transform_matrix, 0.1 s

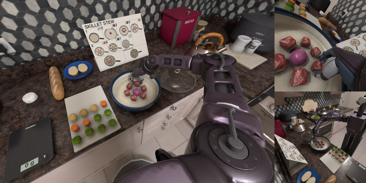R 526 -272 29, 0 0 -100, 64 77 0, 26, tips 12 19 104, 20 57 106, 5 58 105, -8 35 47, -18 35 43. Base. Camera 116 -40 541, 54 -30 -79, -50 -87 0
matrix: -0.765 0.644 -0.004 0.526 0.644 0.765 0.001 -0.272 0.004 -0.002 -1.000 0.029; gripper: 0.026; thumb: 0.012 0.019 0.104; index: 0.020 0.057 0.106; middle: 0.005 0.058 0.105; ring: -0.008 0.035 0.047; little: -0.018 0.035 0.043
base: 0.000 0.000 0.000

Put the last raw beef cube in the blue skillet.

matrix: -0.765 0.644 -0.004 0.525 0.644 0.765 0.001 -0.272 0.004 -0.002 -1.000 0.030; gripper: 0.011; thumb: 0.012 0.022 0.104; index: 0.020 0.055 0.105; middle: 0.005 0.057 0.104; ring: -0.009 0.034 0.048
